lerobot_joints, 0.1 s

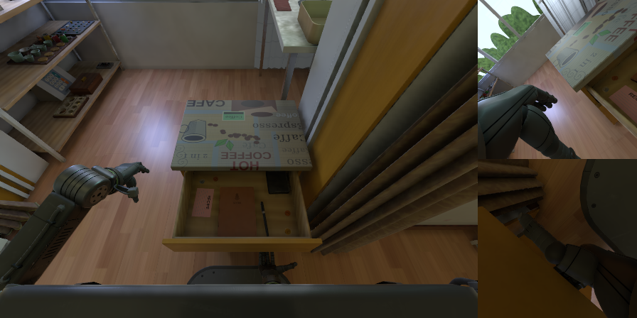R joints 4 25 -93 77 -60 -72 -56, 270 -119 378, 100 0 9, 9 0 -100, 0, tips 97 34 42, 19 46 106, 3 47 106, -11 47 102, -22 51 92. L joints -15 47 3 133 30 -74 30, 400 301 632, 0 0 -100, -100 0 0, 81, tips 13 11 103, 18 -89 104, 3 -89 105, -10 -90 102, -24 -88 85. Torso joints 493. Base. Head 0 54. Camera 124 1 1153, 58 0 -81, 0 -100 0
{"right_j1.pos": 3.8, "right_j2.pos": 25.5, "right_j3.pos": -93.1, "right_j4.pos": 77.3, "right_j5.pos": -60.4, "right_j6.pos": -71.6, "right_j7.pos": -55.8, "right_grip.pos": 0, "right_thumb_x.pos": 96.8, "right_thumb_y.pos": 34.4, "right_thumb_z.pos": 42.4, "right_index_x.pos": 18.7, "right_index_y.pos": 46.2, "right_index_z.pos": 105.8, "right_middle_x.pos": 3.3, "right_middle_y.pos": 46.9, "right_middle_z.pos": 105.7, "right_ring_x.pos": -10.8, "right_ring_y.pos": 46.7, "right_ring_z.pos": 101.9, "right_little_x.pos": -21.9, "right_little_y.pos": 50.6, "right_little_z.pos": 91.7, "left_j1.pos": -14.9, "left_j2.pos": 47.1, "left_j3.pos": 2.8, "left_j4.pos": 133.2, "left_j5.pos": 30.4, "left_j6.pos": -74.4, "left_j7.pos": 29.8, "left_grip.pos": 100, "left_thumb_x.pos": 12.5, "left_thumb_y.pos": 10.7, "left_thumb_z.pos": 103.1, "left_index_x.pos": 18.1, "left_index_y.pos": -89.0, "left_index_z.pos": 104.3, "left_middle_x.pos": 3.2, "left_middle_y.pos": -89.5, "left_middle_z.pos": 105.2, "left_ring_x.pos": -10.3, "left_ring_y.pos": -90.1, "left_ring_z.pos": 102.0, "left_little_x.pos": -24.0, "left_little_y.pos": -88.3, "left_little_z.pos": 85.4, "t1.pos": 492.5, "forward.pos": 0.0, "left.pos": 0.0, "turn_left.pos": 0.0, "pan.pos": -0.1, "tilt.pos": 54.4}

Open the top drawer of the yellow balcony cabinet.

{"right_j1.pos": 1.3, "right_j2.pos": 25.3, "right_j3.pos": -91.2, "right_j4.pos": 76.6, "right_j5.pos": -63.5, "right_j6.pos": -71.3, "right_j7.pos": -55.6, "right_grip.pos": 1, "right_thumb_x.pos": 96.8, "right_thumb_y.pos": 34.4, "right_thumb_z.pos": 42.3, "right_index_x.pos": 16.1, "right_index_y.pos": 41.4, "right_index_z.pos": 104.5, "right_middle_x.pos": 3.3, "right_middle_y.pos": 46.9, "right_middle_z.pos": 105.7, "right_ring_x.pos": -11.8, "right_ring_y.pos": 41.7, "right_ring_z.pos": 100.9, "right_little_x.pos": -18.9, "right_little_y.pos": 50.8, "right_little_z.pos": 91.2, "left_j1.pos": -15.0, "left_j2.pos": 47.0, "left_j3.pos": 2.7, "left_j4.pos": 133.1, "left_j5.pos": 30.4, "left_j6.pos": -74.3, "left_j7.pos": 29.8, "left_grip.pos": 100, "left_thumb_x.pos": 12.6, "left_thumb_y.pos": 10.6, "left_thumb_z.pos": 103.1, "left_index_x.pos": 18.0, "left_index_y.pos": -89.2, "left_index_z.pos": 104.3, "left_middle_x.pos": 3.1, "left_middle_y.pos": -89.7, "left_middle_z.pos": 105.1, "left_ring_x.pos": -10.3, "left_ring_y.pos": -90.3, "left_ring_z.pos": 101.9, "left_little_x.pos": -23.9, "left_little_y.pos": -88.6, "left_little_z.pos": 85.9, "t1.pos": 493.2, "forward.pos": -0.1, "left.pos": -0.1, "turn_left.pos": 0.0, "pan.pos": -0.2, "tilt.pos": 54.4}
